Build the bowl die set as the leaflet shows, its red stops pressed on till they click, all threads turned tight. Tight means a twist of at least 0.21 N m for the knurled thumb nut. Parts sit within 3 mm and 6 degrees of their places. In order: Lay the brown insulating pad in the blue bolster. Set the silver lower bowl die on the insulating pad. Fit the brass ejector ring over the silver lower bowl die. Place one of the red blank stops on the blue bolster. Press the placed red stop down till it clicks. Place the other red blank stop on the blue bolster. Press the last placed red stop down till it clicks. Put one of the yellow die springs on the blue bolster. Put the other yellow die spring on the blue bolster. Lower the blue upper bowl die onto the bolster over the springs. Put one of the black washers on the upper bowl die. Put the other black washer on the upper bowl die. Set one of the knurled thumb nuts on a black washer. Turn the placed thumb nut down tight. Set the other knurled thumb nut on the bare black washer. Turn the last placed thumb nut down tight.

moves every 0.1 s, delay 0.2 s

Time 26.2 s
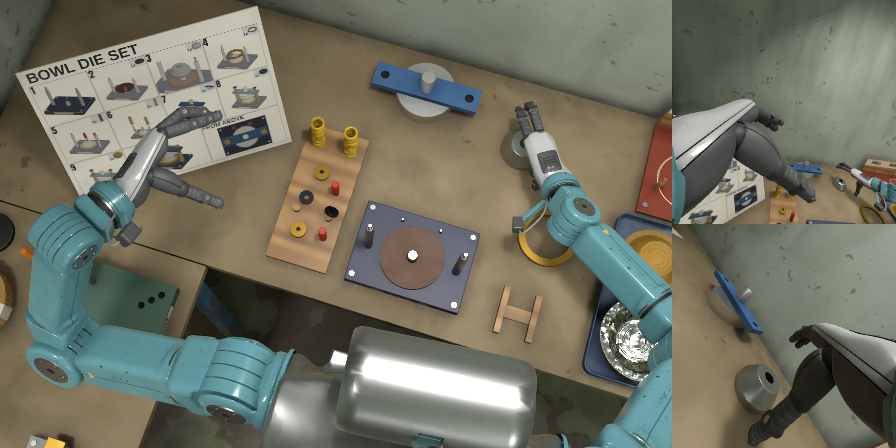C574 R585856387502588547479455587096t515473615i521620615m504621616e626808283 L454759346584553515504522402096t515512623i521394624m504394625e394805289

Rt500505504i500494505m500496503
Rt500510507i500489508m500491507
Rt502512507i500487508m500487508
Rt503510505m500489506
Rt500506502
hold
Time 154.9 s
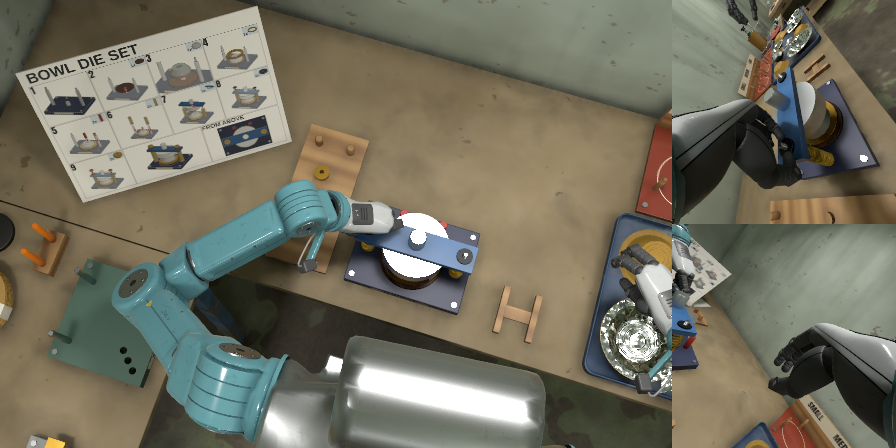C574 R607811317483586548476449583019t515530625i523564625m506564625e648758211 L509841345503599517400504494013t517474606i517436608m506456567e422813308

Li501502499
Lt500499500i500501500
Lt500501500i500499500
Lt500502500i500498500
Lt500503500i500497500
Lt499504500i499495500m500500501
Lt499506500i499492500m500501504
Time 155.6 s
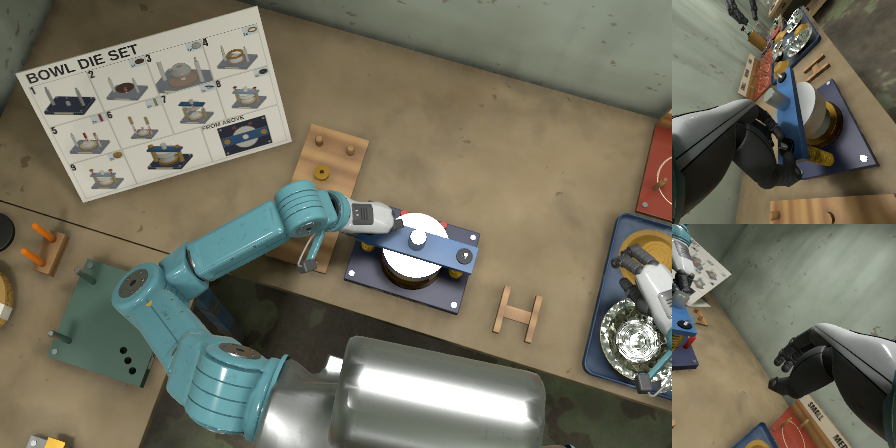C574 R607811317483586548476449583019t515530625i523564625m506564625e648758211 L509841345503599517400504494014t517474606i518435608m506456567e422813308

Lt500504500m500501505
Lt500502500m500501505
Lm500500503
hold
Lm500500501
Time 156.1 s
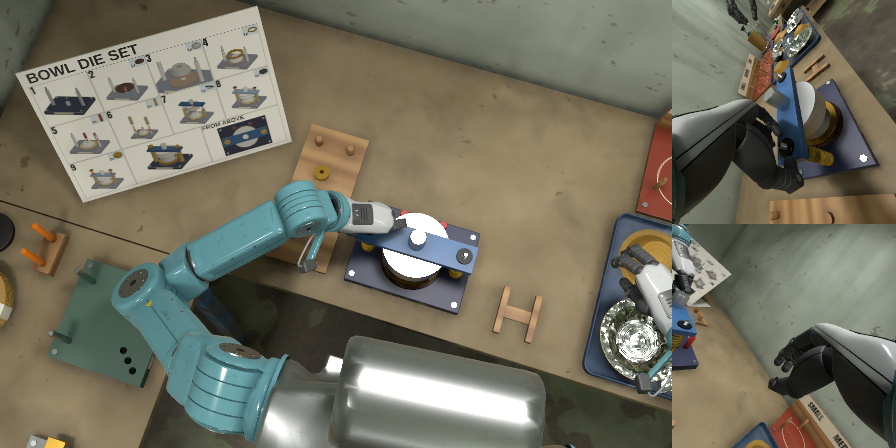C574 R607811317483586548476449583019t515530625i523564625m506564625e648758211 L509841345503599517400504494024t516480606i517426608m506457572e422813308

Lm500500501
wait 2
L500492500
L500483500
L500478500
L500479500
L500487500
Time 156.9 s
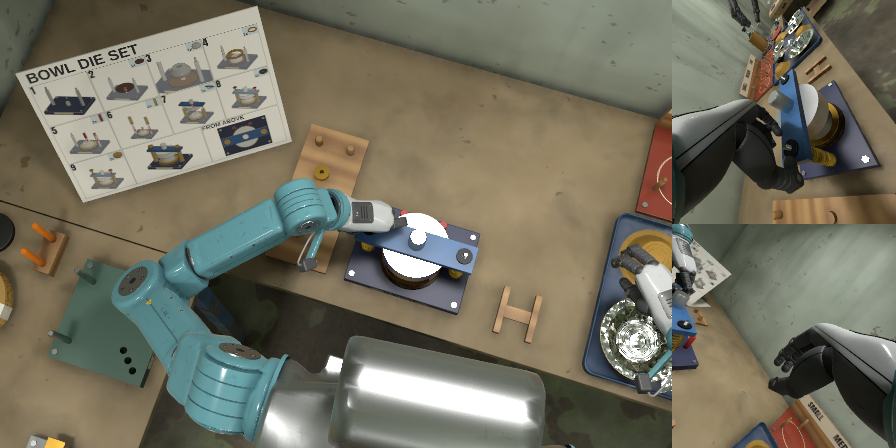C574 R607811317483586548476449583019t515530625i523564625m506564625e648758211 L509837345503599517400504494024t516480606i517426608m506457574e422812310

hold
L500499500
hold
hold
hold
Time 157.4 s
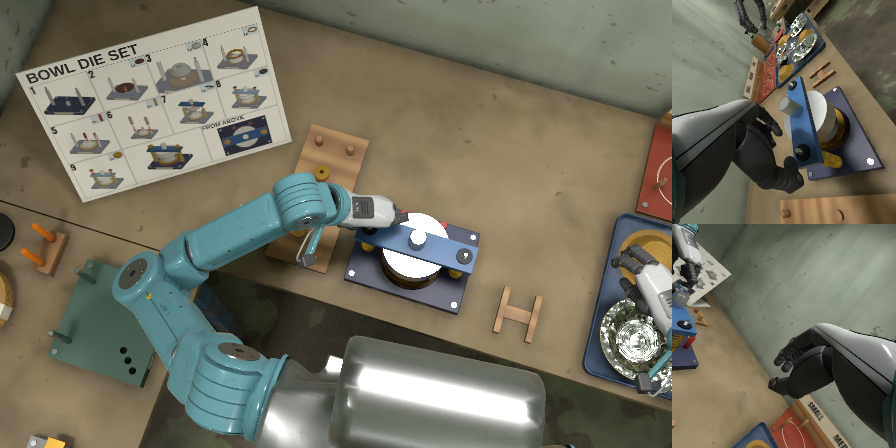C574 R607811317483586548476449583019t515530625i523564625m506564625e648758211 L509831345503599517400504494024t516480606i517426608m506457574e423811312

Lt500501501i500499502m500500501
Lt501505509i500492510m499499512
Lt501515516i502481516m498487533
Lt500525515i506473513m499456547
Lt500526508i505478506m501442538
Lt499518502i506488501m502455520
Lt498508500i503496500m502474503
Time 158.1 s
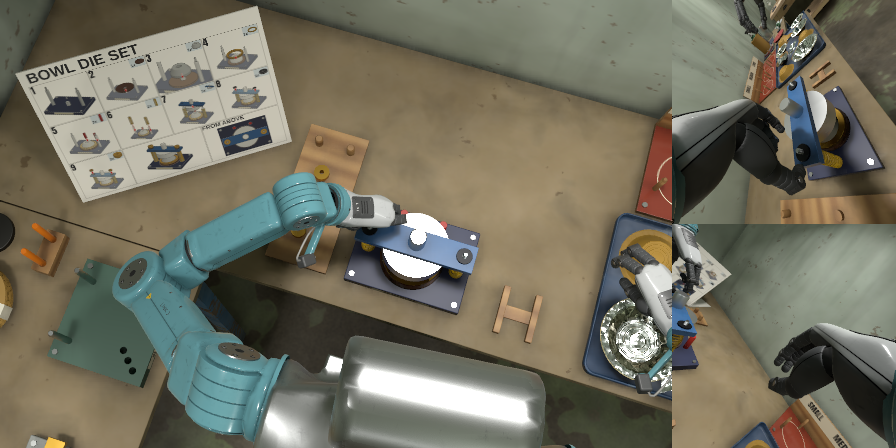C574 R607811317483586548476449583019t515530625i523564625m506564625e648758211 L509831345503599517400504494053t517494621i518407624m505446607e423811312

Lt498503500m501488500
Lm500493499
hold
L494497501500499499500t500495501i500508501m500506499
L483491503499498497500t500489501i500513501m500512500
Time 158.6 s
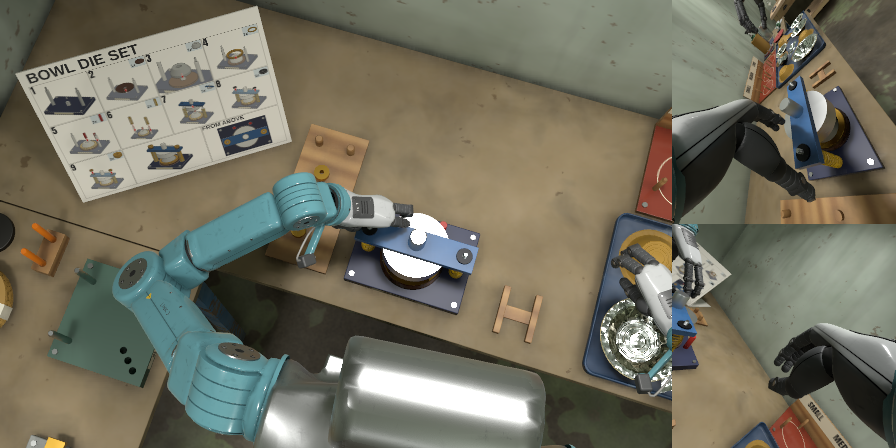C574 R607811317483586548476449583019t515530625i523564625m506564625e648758211 L509831345503599517400504494096t515511623i524394624m507394626e423811312

L469486505498497493500t500484501i500514500m500512500
L458485506497495489500t500486500i500511500m500512500
L452493506496494487500t500488500i500512500m500512500e452472461
L451505507495494485500t500487500i500513500m500512500e461477454
L455520507495493485500t500493500i500511500m500512500e477494452
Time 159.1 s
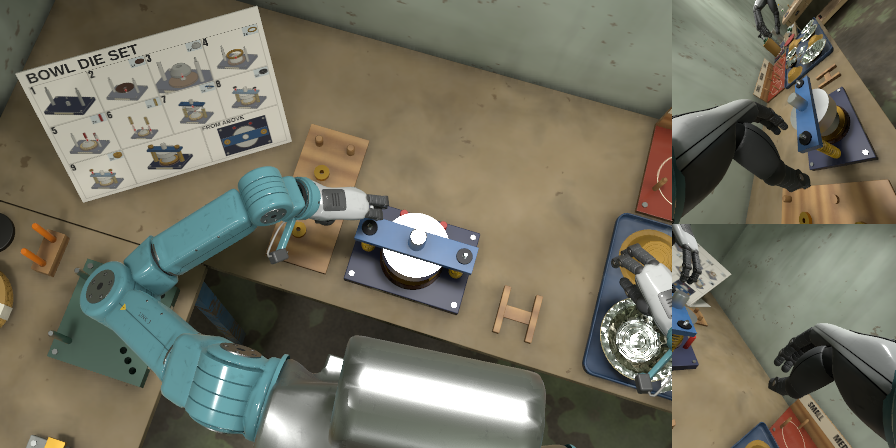C574 R607811317483586548476449583019t515530625i523564625m506564625e648758211 L498826347512598514402514488073t515497624i524410625m506407625e409804305

L462535507495493485500t500495500i500505500m500505500
L470545505496493486500t500497500i500502500m500505500
L476546504496493487500t500497500i500501500m500503500
L482540502497495490500t500499500m500501500
L487531501498497494500t500496500i500503500m500503500
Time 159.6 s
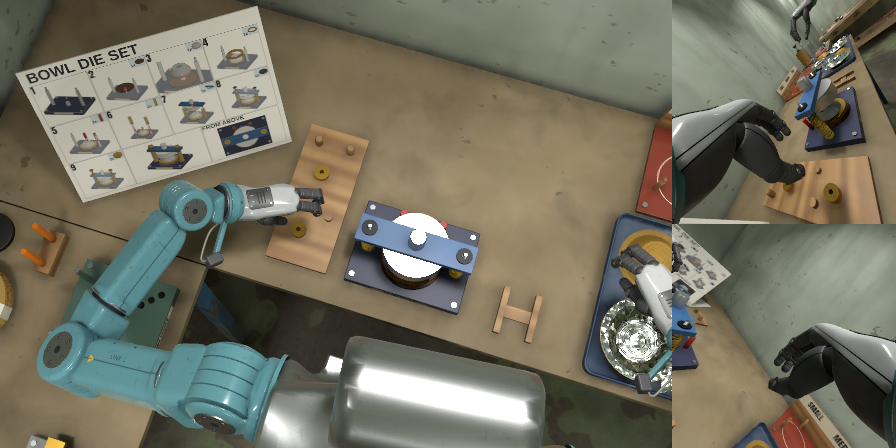C574 R607811317483586548476449583019t515530625i523564625m506564625e648758211 L477838350537592509411538475049t515486624i524423625m506421625e400804282

L492520501t500499500i500501500m500501500
Lt500495500i500502500m500503500
L500502500500500500500t499500500i500499500m500499500
Lt500501500m500499500
Lt500501500m500499500
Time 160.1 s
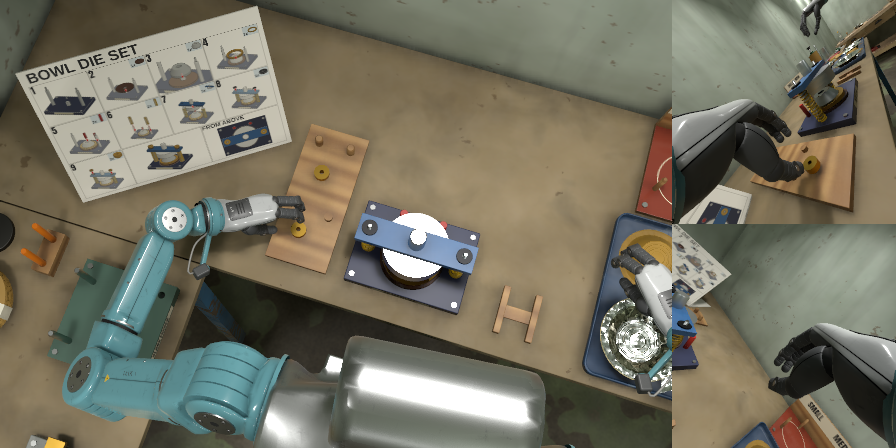C574 R607811317483586548476449583019t515530625i523564625m506564625e648758211 L471852351547588508417547469043t515483624i524425625m506424625e406812276

hold
hold
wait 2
L504506501498500509500
L509512501496500518500
L512514502496501523500
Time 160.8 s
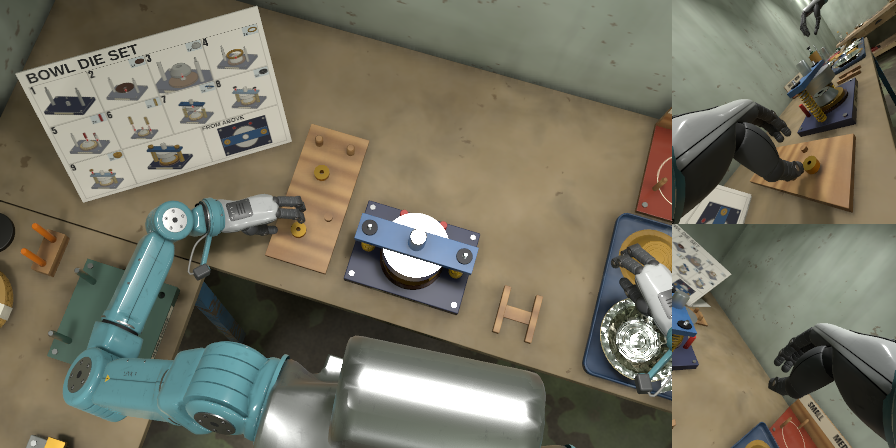C574 R607811317483586548476449583019t515530625i523564625m506564625e648758211 L471853351545589508417545468044t515483624i524424625m506424625e406813276

L512515502496501525500
L510517502497500523500
L508518502497499518500
L505517501498499510500
L502515500499500504500
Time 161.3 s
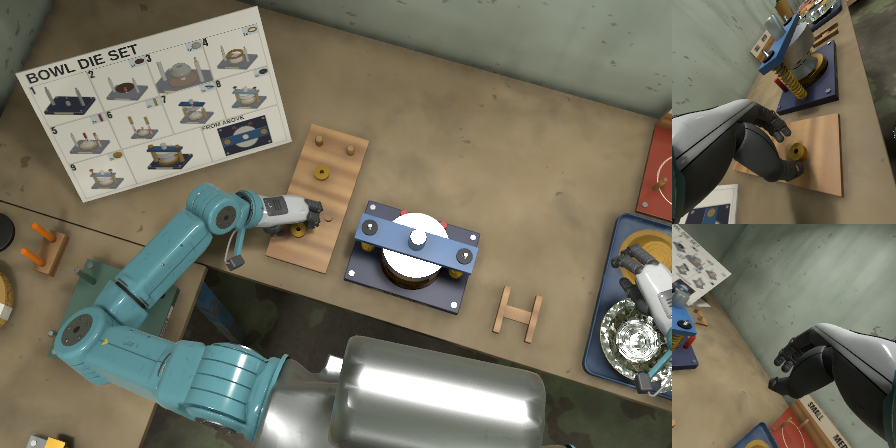C574 R607811317483586548476449583019t515530625i523564625m506564625e648758211 L475862351506600501406506467044t515483624i524424625m506424625e404806290

L500509499
hold
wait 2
Lt500495500i500505500m500505500
hold
Lt500495500i500505500m500505500
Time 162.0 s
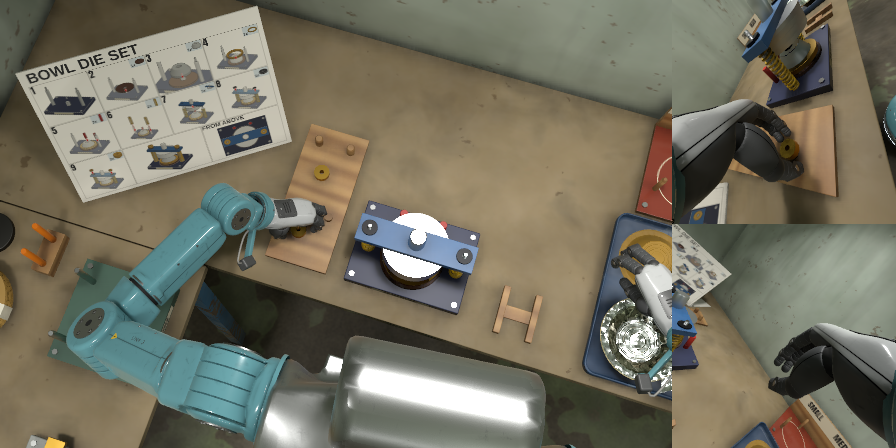C574 R607811317483586548476449583019t515530625i523564625m506564625e648758211 L476867351500600499406499467044t515483624i524424625m506424625e407809292

Lt500496500i500505500m500505500
Lt500496500i500505500m500505500
Lt500496500i500505500m500505500
Lt500496500i500505500m500505500
Lt500496500i500505500m500505500
